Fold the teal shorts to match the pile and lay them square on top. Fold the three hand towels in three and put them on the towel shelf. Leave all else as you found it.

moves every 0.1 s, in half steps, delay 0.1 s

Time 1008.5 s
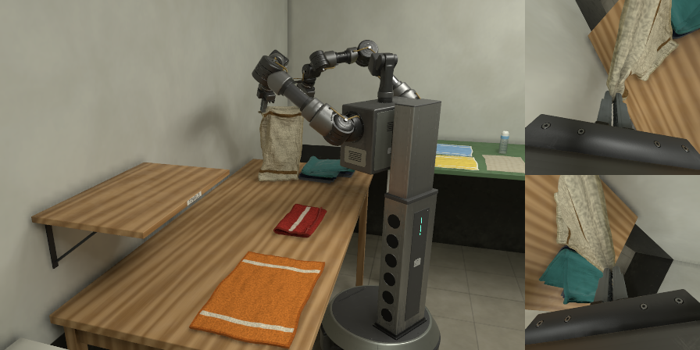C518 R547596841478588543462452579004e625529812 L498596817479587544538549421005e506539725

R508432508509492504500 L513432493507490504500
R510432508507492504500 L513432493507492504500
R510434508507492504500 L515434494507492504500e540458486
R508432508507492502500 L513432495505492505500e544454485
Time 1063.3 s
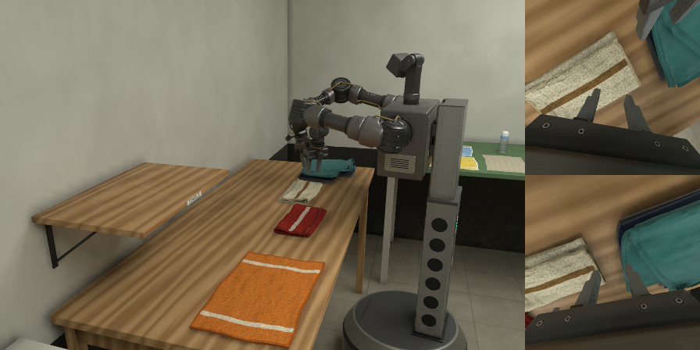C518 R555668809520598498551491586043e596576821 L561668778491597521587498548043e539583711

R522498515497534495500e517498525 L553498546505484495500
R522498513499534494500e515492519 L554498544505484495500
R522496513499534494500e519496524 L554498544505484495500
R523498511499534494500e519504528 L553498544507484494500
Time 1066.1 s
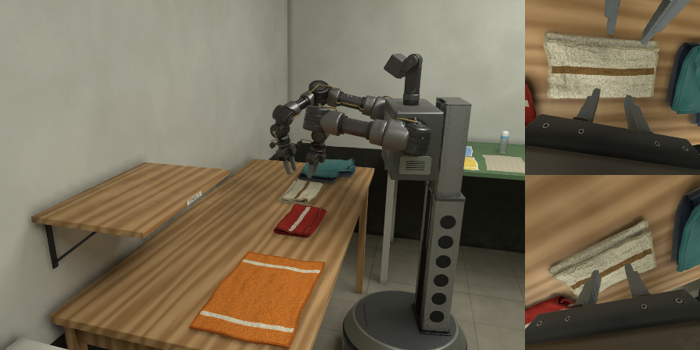C518 R528668768526596497548489587043e560577799 L551668755483596521548490587043e552586683

L500500502 B500500564
B500500554
B500500542
B500500529
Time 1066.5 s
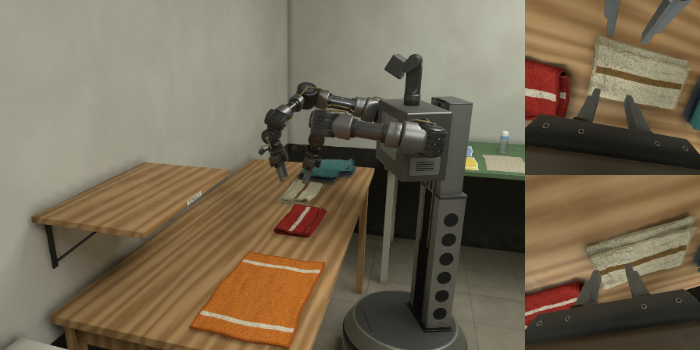C518 R520668745526596502534489594043e547577781 L545668736480596518533490594043e557586665

R501500504 L503500503 B500500514
R501500506 L501500506500502500500
hold
hold
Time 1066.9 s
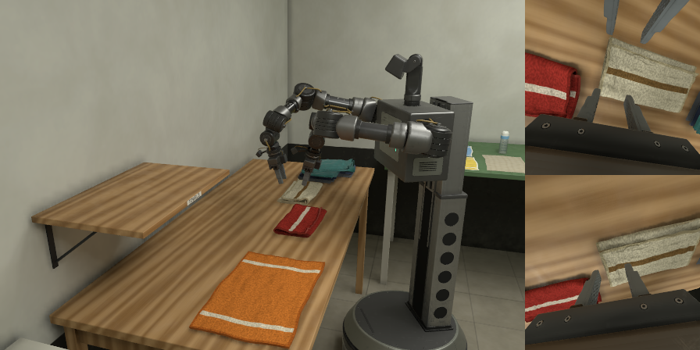C518 R519668742526596502531489594043e545577778 L544668734480596517532489594043e558587663

hold
hold
R505522495 L500522498
R508544492 L497546497
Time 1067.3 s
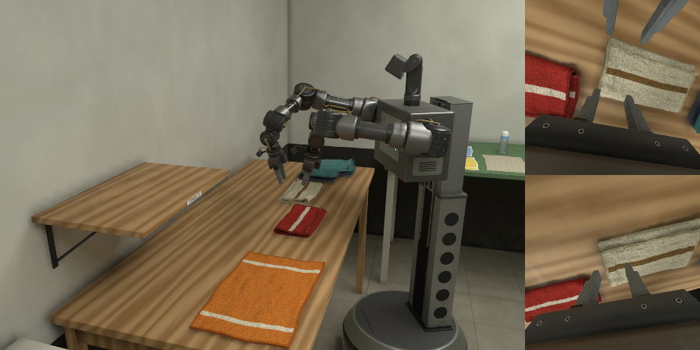C518 R520669742526597502531489594043e545578779 L544669734480596518532489594043e558587663

R510558491500498500500 L495560497500498500500
R508558490 L492558494
R510558489500498500500 L495556495500498500500
R510554489 L497554495
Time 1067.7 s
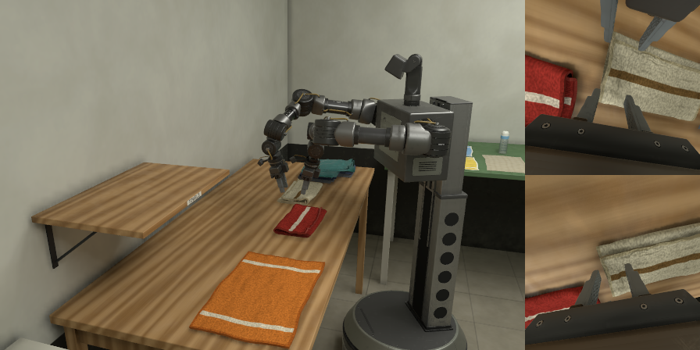C518 R521681740526596503530489595043e543586777 L543681733480596517530490595043e558596663

R506540492 L500540498e500542500
R501526498 L500526498e501536496
R498516500 L500516500
R500514500 L500514500
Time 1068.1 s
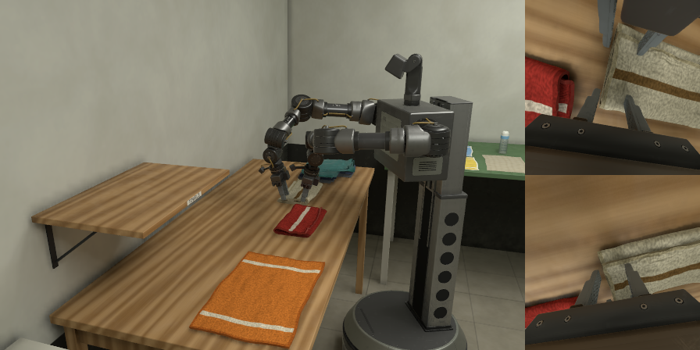C518 R522687739526596503530489595043e543589776 L542687733480596517530490595043e558603663

R502516500 L502518500
R500512500 L500514500
R500514500 L500514500
R500514500500500500494 L500514500500500500494
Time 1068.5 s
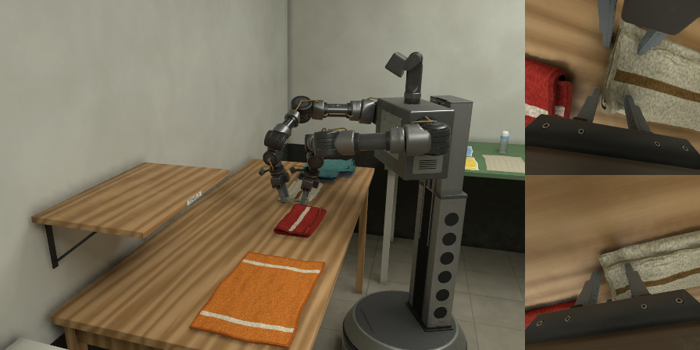C518 R522691739526596503530489595043e542592775 L543691733480596517530489595043e558605663

R500510502 L500510502
R501506506500500500487 L501506504500498500489
R502506508 L501506506
R502506508498498500490 L501506506498500499490
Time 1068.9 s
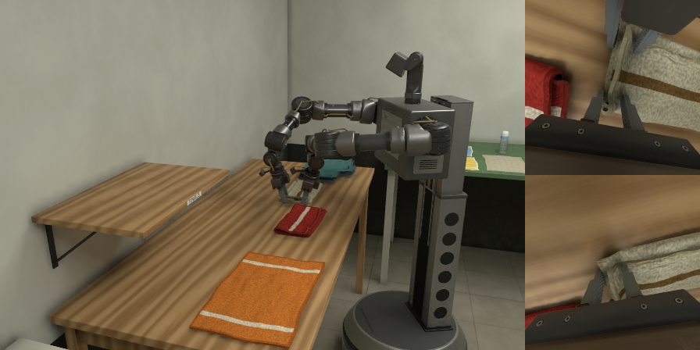C518 R522691740526597503530489595030e542592776 L543691734479596518530489595030e558606664

R502506510498500500490 L502506508498500499490
R502506508498500500492 L501506506498500500492
R502506508 L502506508
R501506506500500500492 L502508508500500498492
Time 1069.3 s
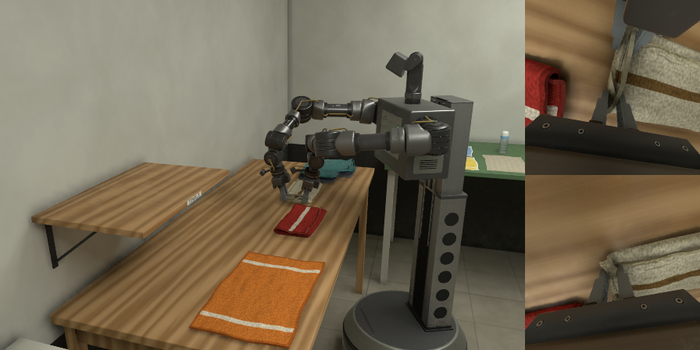C518 R523690741526597503530489595016e543592778 L543691735479596517530489595016e559606665

R502508508 L502506510500500498500
R502508510498500500493 L502508510500500498494
R501508512498500499493 L502508510500502500494
R501508512500500498494 L504508509500502500495
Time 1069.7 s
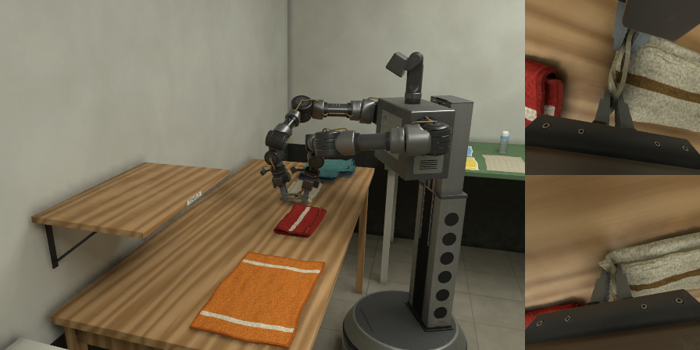C518 R524690742526597502530490595011e543592780 L544690736479596517530489595010e559606666

R501510510502500500494 L504508507500500498495
R500510506502500500494 L501508506500500498495
hold
R500508506 L503506503
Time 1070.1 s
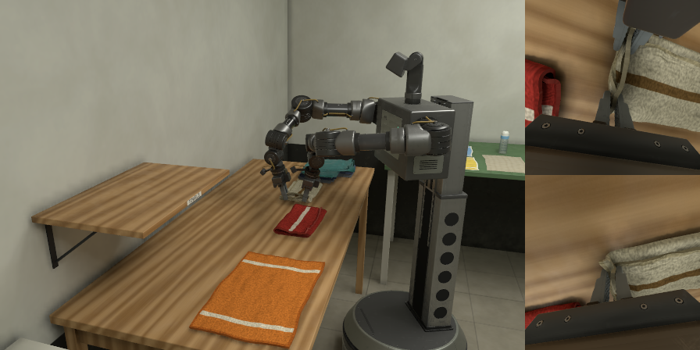C518 R524690743526596502530490595011e543592779 L544690737479596517530489595009e559606667

R500494506 L503494503
R500478506 L501478506
R500468506 L501466506
R500460502 L502460501
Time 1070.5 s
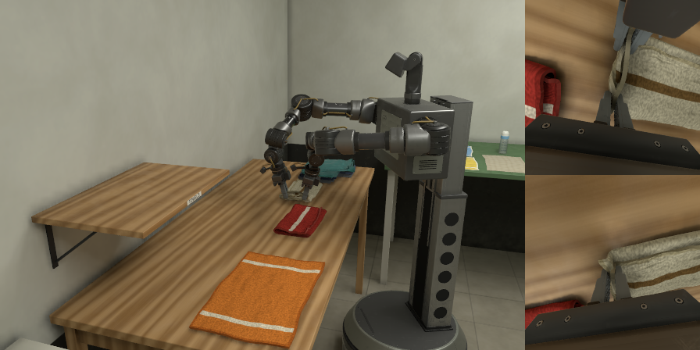C518 R524687744527596502530489595010e543589781 L544686738480596517530489595008e559603667

R502458501 L504458499
R502458501 L502460500
R498460500 L500460500
R499462502 L500464502
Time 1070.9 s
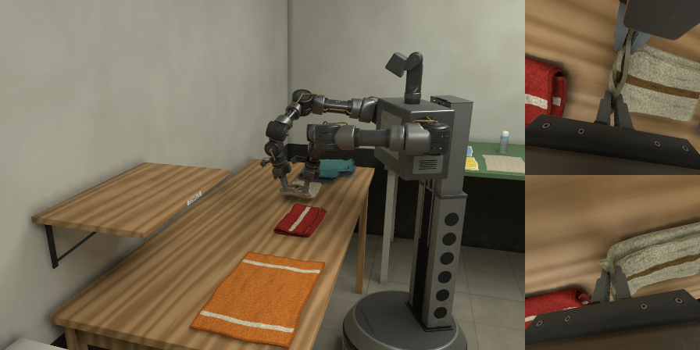C518 R524678744526596502530489595010e544583783 L544678738480596517530489595008e559598667

R500476502e504486501 L502476501e501476504
Re504492501
R500498500
hold
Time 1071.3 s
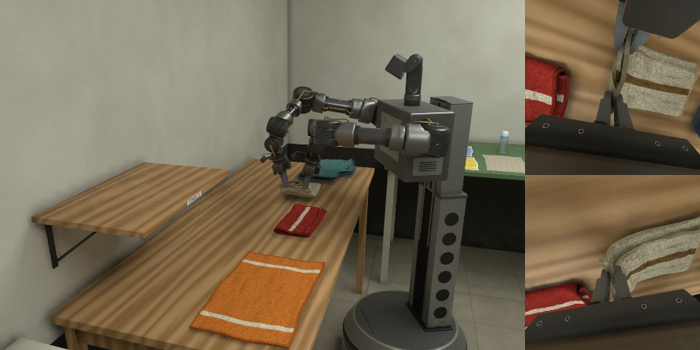C518 R524675744527596502530489595010e545581783 L544675738480596517530489595008e559595667

hold
hold
R502474500497506503500 L501474496496504501500
R504448499495510503500 L502448491494510501500
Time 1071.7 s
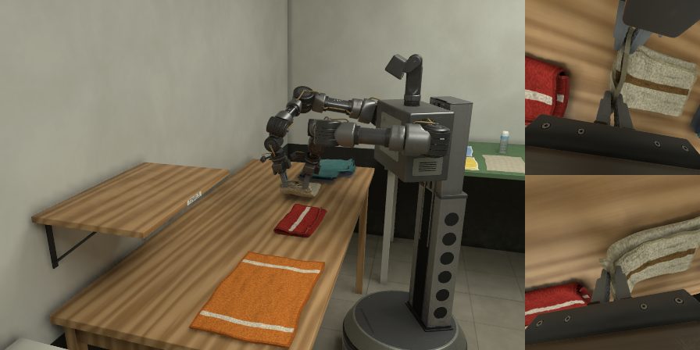C518 R524674744526596502531490595010e545580784 L544674737480596517531490595008e559594667

R504430499493512504500 L504432491492512502500e507430504
R506430500495512503500e518452530 L506432490492512502500e511418503
R506430499493514504500e521444528 L504432491492512502500e517410504
R506434499492514502500e523450527 L503434489492512502500e519422501
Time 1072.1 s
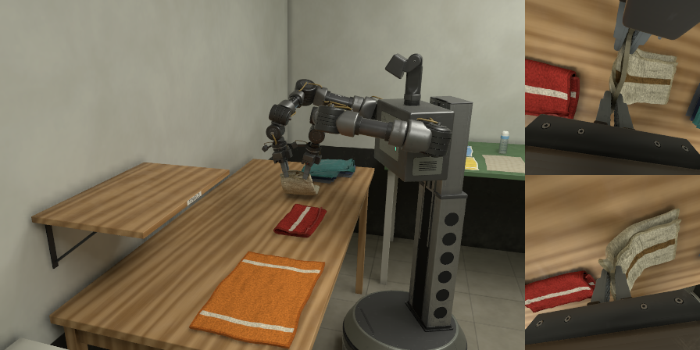C518 R525660744523597495539495592010e549571791 L545660736479597514539495592007e561579667

R504430499492514502500e522458530 L503432489492514502500e521426501
R506432499493514504500 L503432489492514502500e525426500
R509436494491518506500 L502438483491518504500e524430496
R512440489490522509500 L502440477489522507500
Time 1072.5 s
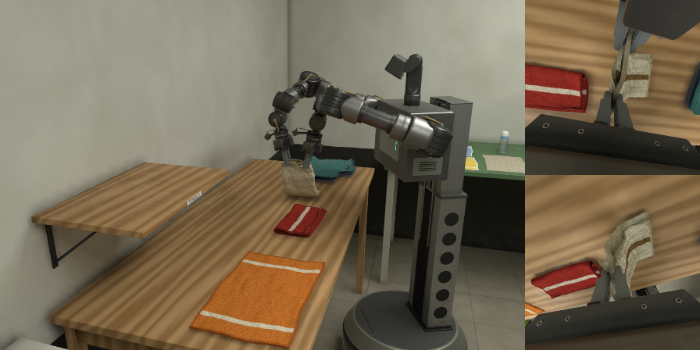C518 R526647743520597487548502588010e553563798 L545646733478597511548501588007e565564667

R513440486490524509500 L501442473490524509500
R513442486489524507500 L501444471490524509500
R513444486489524507500 L501444473488526509500e531436486
R513444486488526509500 L499444473488526509500e538430488
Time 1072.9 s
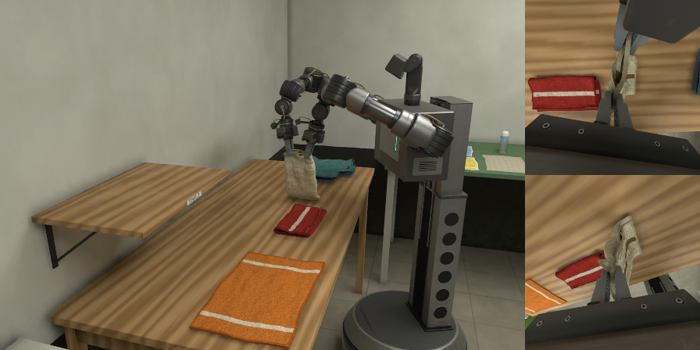C518 R529635741511597478562511578010e558560806 L545635728474596508562511578007e569553664

R513442486488526509500 L501442473488526509500
R514442488488526509500 L504444474488524509500
R513444486490524509500 L501444473488524509500
R513446484490524509500 L499446471490526509500
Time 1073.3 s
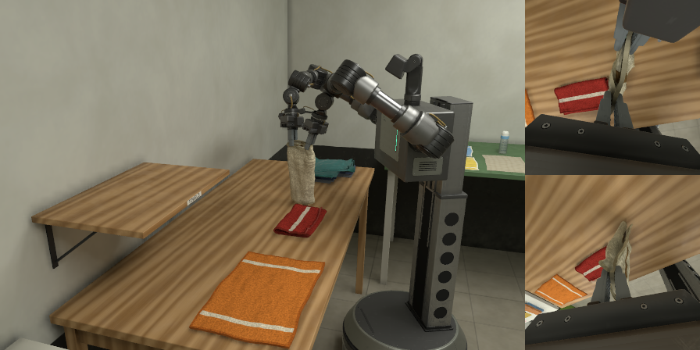C518 R532623738500595469573521565010e564557813 L545623722469595505573521565007e576542660

R510460473492524508500 L497460464492524508500
R509478461494524508500 L494478452494524510500
R507488453496522509500e497484480 L491488447496524509500
R504488451496522509500e498480476 L488488445496524509500
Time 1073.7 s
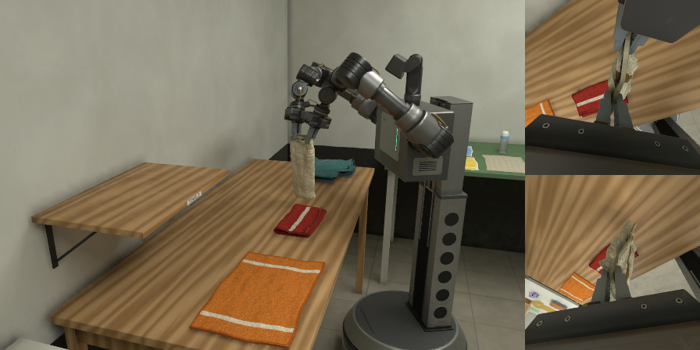C518 R534617730487593466582529549009e565554812 L544617712463593507582529549007e578537650

R507488453496522509500 L491488449496522509500e508484442
R510488456494524510500 L494488450496522509500
R508486459494524510500 L494486452496522509500
R508488457494522510500 L494486450496524509500
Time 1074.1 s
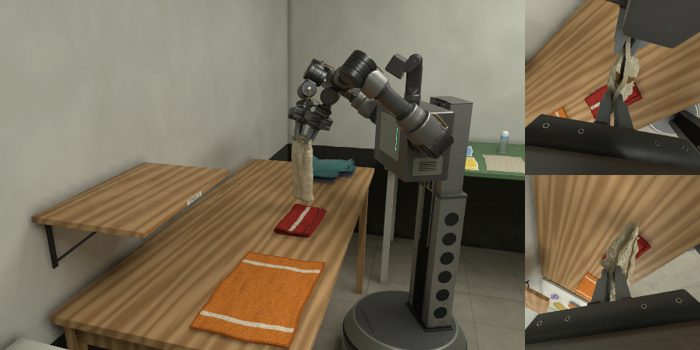C518 R535615722477591466586536536009e564550806 L543615704459591510586535537007e579535638

R507488455496522509500 L491488449494522510500
R507488455496522509500 L491488449494522510500
R508486457496522509500 L494488450496522509500
R508486457496524509500 L494486450496524509500
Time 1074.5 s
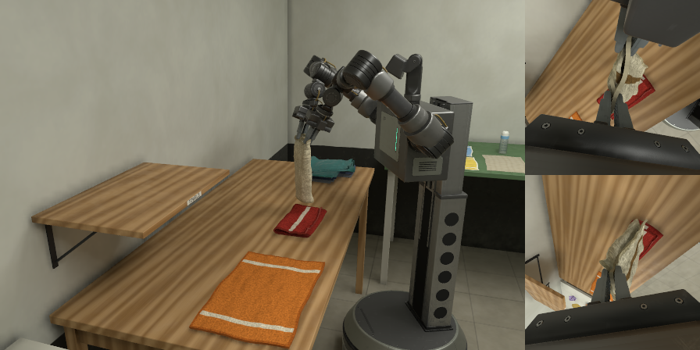C518 R537612712465588468588543520009e563546796 L541612692455588515588542520007e581535625

R508486457496524509500 L494488450496524509500e518502432
R508488459496522509500 L492488452496522509500
R506494474 L497492470
R502496491499506502500 L499496490499506502500
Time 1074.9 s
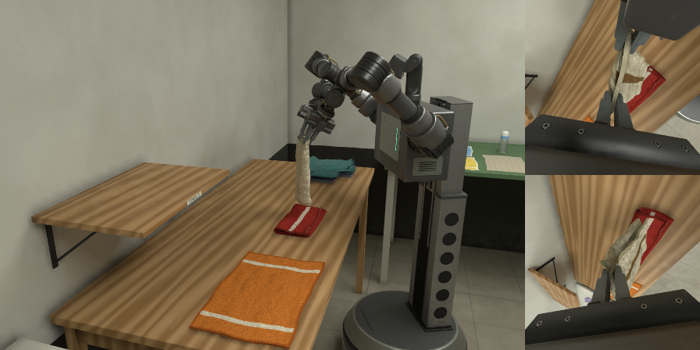C518 R538610705457586472588547509009e563541785 L540610684452586520588547509007e584535613

hold
hold
hold
R501498498 L501498496
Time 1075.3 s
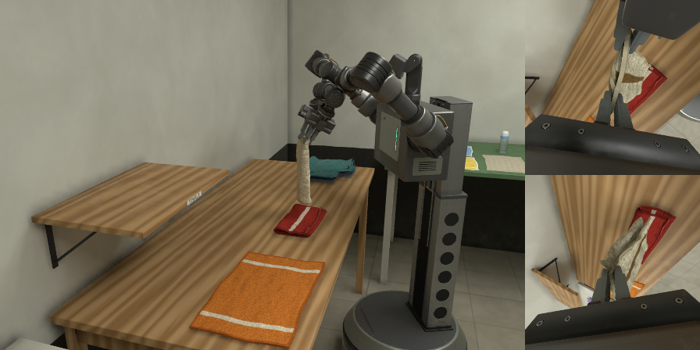C518 R538610706457585471588547508009e563541785 L540610685453586519588547508007e584535613

R501490498e504484499 L501488496e502488500
R500476500e504472499 L500476500e500476500
R501464504e502460500 L500464502e500462502
R501454504e500456502 L500454502e500456500
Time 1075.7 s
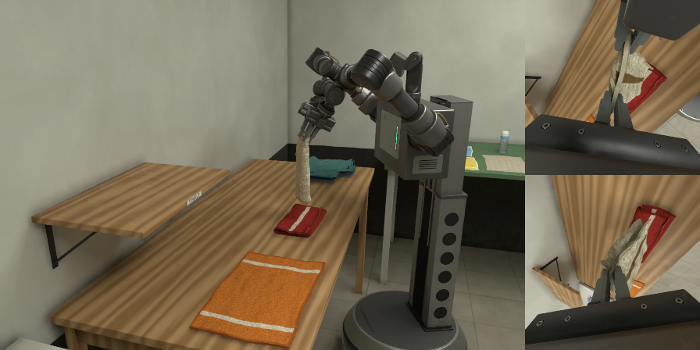C518 R538606705457585471588547508009e564536785 L540606684452586519588547508007e584531613

R500444502e502450501 L500444500e504450499
R500442500e504450501 L501444498e504450499
R500448498e502452500 L501448498e504452499
R500456500e500456500 L502454500e502456500
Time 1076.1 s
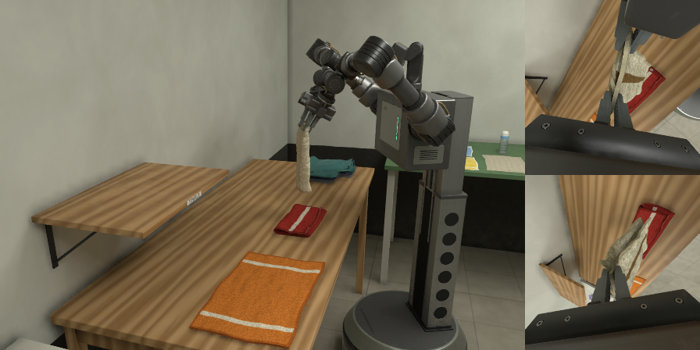C518 R538595705457585471588547508009e564526785 L540595684452586519588547508007e585521612

R500460502e500458500 L500458500e500456500
R500458502e500458500 L500460500e500458500
R500458500e500458500 L500460500e498458500
R500458500e500458500 L500458500e500458500
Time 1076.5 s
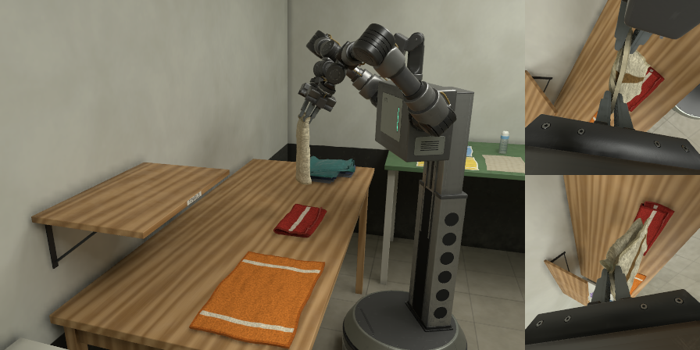C518 R538585705457585471588547508009e564517785 L540585684453586519588547508007e585512612

R500456500e500456500 L500456500e500456500
R500456500e500456500 L502456500e500456500
R500458502e500456500 L502458500e500456500
R502458501e500456500 L500458500e500456500
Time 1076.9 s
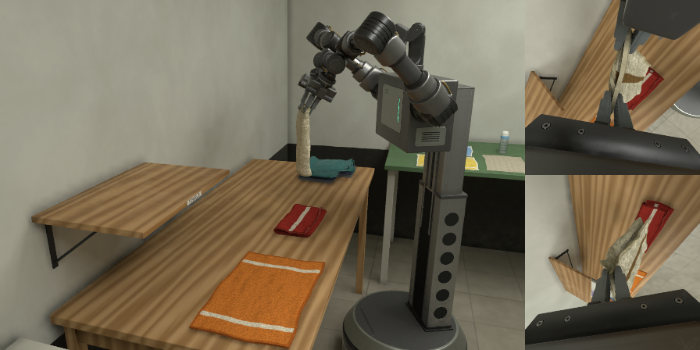C518 R538577705457585471588547508009e564508785 L540577684452586519588547508007e585504612

R500454500e500456500 L500454500e500454500
R500454500e500456500 L500454500e500456500
R500458500e500458500 L501458498e500458500
R502464500e498460499 L500464500e498460500
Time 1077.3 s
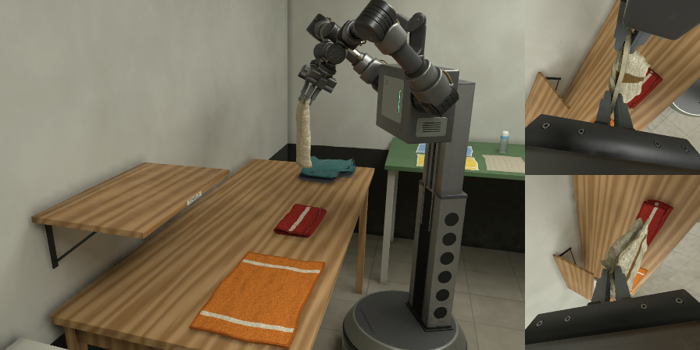C518 R538568705457585471588547508009e564499785 L540568684452586519588547508007e585495613

R500474500e495468497 L500476500e494468501
L500488500
hold
hold
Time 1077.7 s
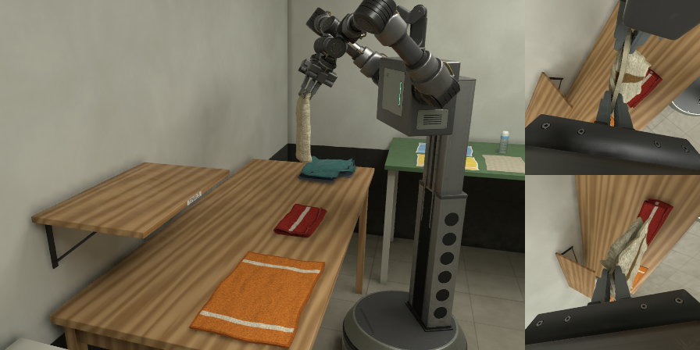C518 R538566705457585471588547508009e563495785 L540565684453586519588547508007e584491613

hold
L502498500
hold
B500500502
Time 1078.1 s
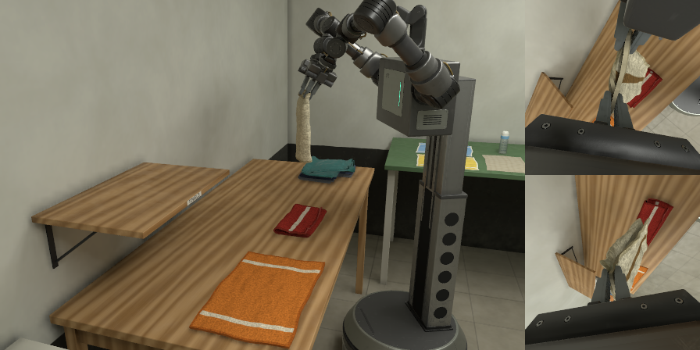C518 R538565705457585471588547508009e564495785 L540565684452586519588547508007e584491613

B501500507
B503500516
B505500525
R499500496 L499500494 B506500534
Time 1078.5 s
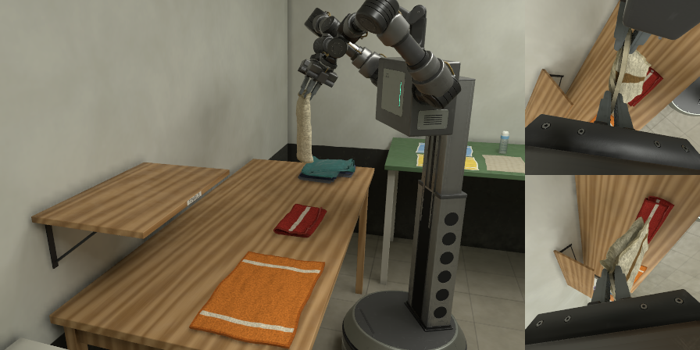C518 R537565699458585469587547513009e559495781 L540565678452586517587547513007e587491610

B508500542
B509500549
B510501556
B511501564
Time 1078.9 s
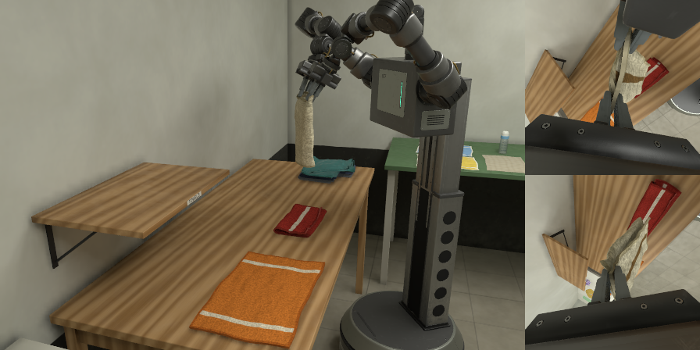C518 R535565683462585464585547523009e547495765 L541565662450586511585547523007e598491599

R501498498 L501498498 B513501569
B514501573
R501500498502498501500 L501500496500498500500 B515501578
R501500498 B515501581
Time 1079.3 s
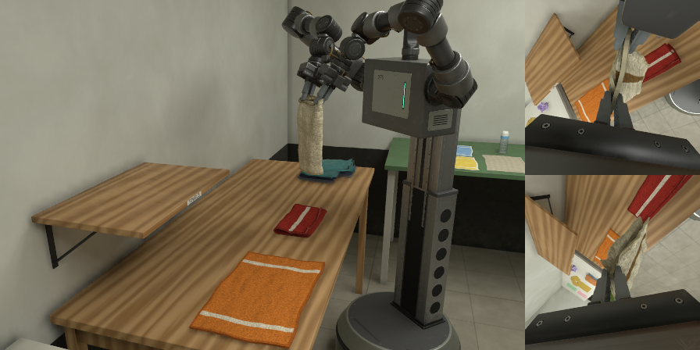C518 R537565655471585457578547541009e531495738 L547565636449586500578547541007e616491587

B515501583
R504498501500498500500 L504498501500498502500 B515501585
B515501586
B516501586
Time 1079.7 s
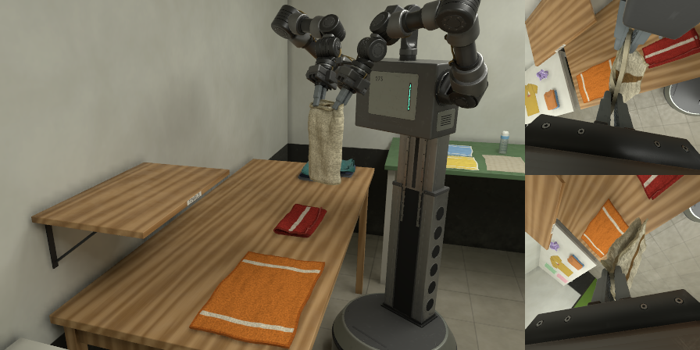C518 R548565625482585451565547559009e521495704 L562565609450586487565547559007e641490579

B515501583
B515501582
R500500500 B514501577
L500498502 B514501574
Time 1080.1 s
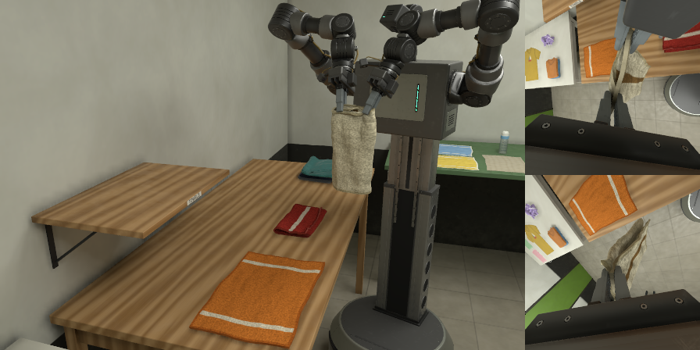C518 R564565599495586449549547573009e520495670 L582565587455586475549547573007e665491576

B513501568
B512501563
B510501555
R499498502 B509501549
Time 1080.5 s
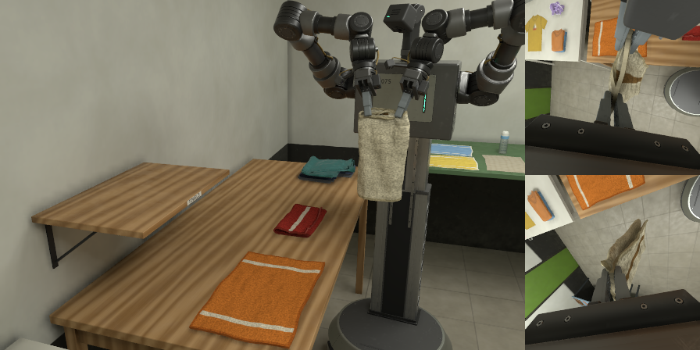C518 R581565582504586448535547581009e524495643 L601565573460586467535547581007e685491578

B508501541
B506501532
R497500503 L497500503 B504501524
B503501516
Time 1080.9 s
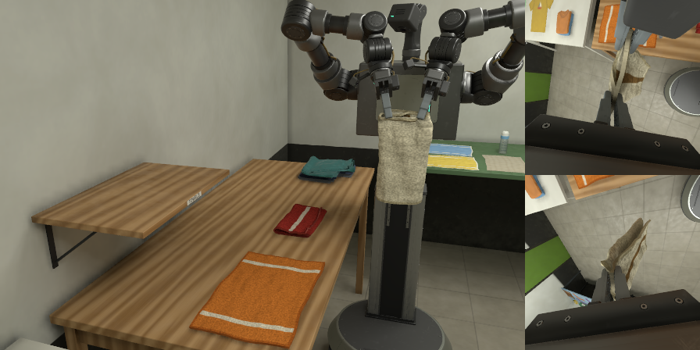C518 R591565574509586449526547584009e528495629 L612565568463586463526547584007e695491581

L497498503
R497498503 B504501501
B510500497
B519500495
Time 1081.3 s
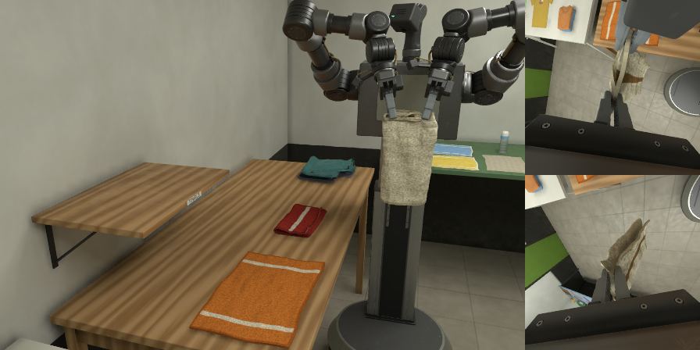C518 R592565572510585449525548584009e528495626 L612564566464585463525548584007e695490580

B527500493
B535500491
B543500488
B550500487
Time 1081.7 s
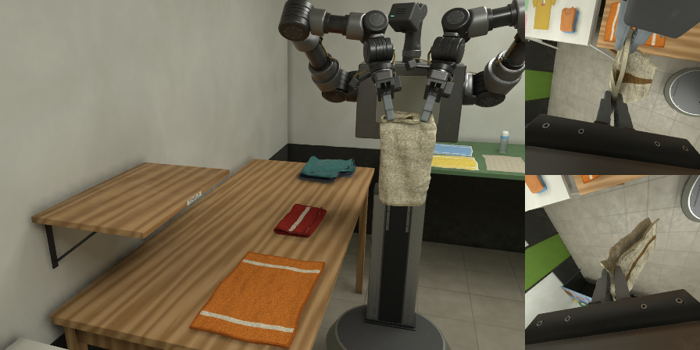C518 R585565557509585449527547584009e523495615 L605565551463585464527547584007e689490565

B555499487
B560499486
B564499486
B569499487
